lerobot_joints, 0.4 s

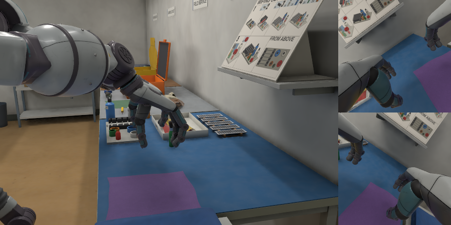R joints 98 73 -87 129 45 -63 64, 619 -290 162, 0 0 -100, 100 4 0, 68, tips 21 14 153, 30 102 155, 6 102 154. L joints 84 21 -73 119 29 -105 81, 609 -91 161, -1 0 -100, -100 -4 1, 68, tips 21 -14 154, 30 -102 155, 5 -102 154. Torso joints 468. Base. Camera 512 -1118 455, 16 96 -25, 99 -17 -2
{"right_j1.pos": 97.9, "right_j2.pos": 73.2, "right_j3.pos": -87.1, "right_j4.pos": 128.5, "right_j5.pos": 45.4, "right_j6.pos": -62.9, "right_j7.pos": 63.6, "right_grip.pos": 57, "right_thumb_x.pos": 21.3, "right_thumb_y.pos": 13.7, "right_thumb_z.pos": 153.5, "right_index_x.pos": 30.1, "right_index_y.pos": 101.7, "right_index_z.pos": 154.7, "right_middle_x.pos": 5.8, "right_middle_y.pos": 101.9, "right_middle_z.pos": 154.4, "left_j1.pos": 83.7, "left_j2.pos": 21.2, "left_j3.pos": -73.2, "left_j4.pos": 119.2, "left_j5.pos": 28.6, "left_j6.pos": -105.2, "left_j7.pos": 81.4, "left_grip.pos": 57, "left_thumb_x.pos": 21.0, "left_thumb_y.pos": -13.8, "left_thumb_z.pos": 153.6, "left_index_x.pos": 29.9, "left_index_y.pos": -102.0, "left_index_z.pos": 154.8, "left_middle_x.pos": 5.5, "left_middle_y.pos": -101.9, "left_middle_z.pos": 154.5, "t1.pos": 468.2, "forward.pos": 0.0, "left.pos": 0.0, "turn_left.pos": 0.0}

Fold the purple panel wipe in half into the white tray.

{"right_j1.pos": 92.8, "right_j2.pos": 77.9, "right_j3.pos": -88.8, "right_j4.pos": 126.3, "right_j5.pos": 41.3, "right_j6.pos": -54.6, "right_j7.pos": 61.9, "right_grip.pos": 57, "right_thumb_x.pos": 21.5, "right_thumb_y.pos": 13.4, "right_thumb_z.pos": 153.5, "right_index_x.pos": 30.1, "right_index_y.pos": 101.9, "right_index_z.pos": 154.7, "right_middle_x.pos": 5.8, "right_middle_y.pos": 102.6, "right_middle_z.pos": 154.4, "left_j1.pos": 81.1, "left_j2.pos": 16.2, "left_j3.pos": -77.8, "left_j4.pos": 114.7, "left_j5.pos": 22.9, "left_j6.pos": -103.0, "left_j7.pos": 83.7, "left_grip.pos": 57, "left_thumb_x.pos": 21.2, "left_thumb_y.pos": -13.6, "left_thumb_z.pos": 153.6, "left_index_x.pos": 29.9, "left_index_y.pos": -102.2, "left_index_z.pos": 154.8, "left_middle_x.pos": 5.5, "left_middle_y.pos": -101.7, "left_middle_z.pos": 154.4, "t1.pos": 467.6, "forward.pos": 0.0, "left.pos": 0.0, "turn_left.pos": 0.0}
